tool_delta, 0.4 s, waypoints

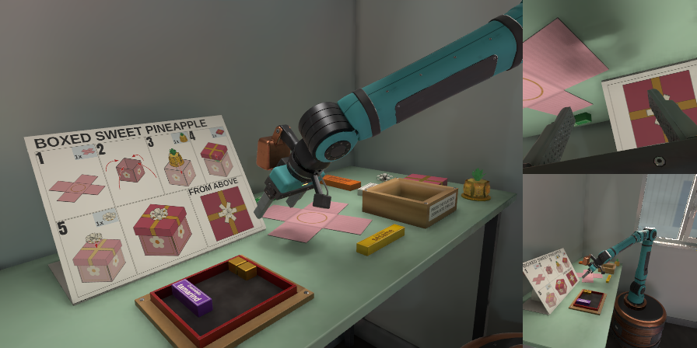R 19 259 734, -41 77 49, -77 0 -64, 84. Camera 335, -1 24 97, 100 5 0

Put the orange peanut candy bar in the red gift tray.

R458347530501500501500
